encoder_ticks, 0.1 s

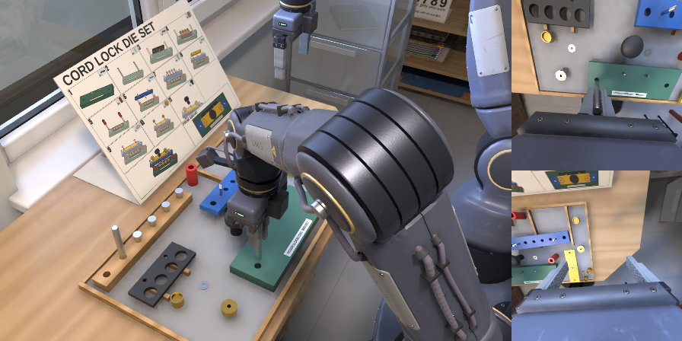R joints -1 27 -5 71 -18 82 -1, 523 -306 211, 0 0 -100, 0 -100 0, 110. L joints -14 25 13 109 -28 59 42, 395 90 112, 0 0 -100, -1 -100 0, 11. Torso joints 425. Base. Camera 147 561 740, 35 -65 -67, -88 -47 0
2031,2353,1986,2854,1845,2977,2038,110,1890,2331,2200,3288,1735,2723,2531,11,425,0,0,2048

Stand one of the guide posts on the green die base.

2031,2352,1986,2855,1845,2977,2038,110,1891,2332,2199,3291,1732,2719,2531,0,425,0,0,2048
